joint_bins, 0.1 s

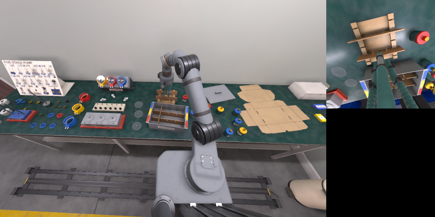R joints 8 -29 48 73 -19 69 -22, 638 143 97, 0 0 -100, 41 -91 0, 30. Torso joints 741. Base. Head 0 54. Camera 13 169 765, 58 0 -81, 0 -100 0

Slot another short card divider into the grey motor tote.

129 127 130 130 129 124 129 60 128 128 128 128 128 128
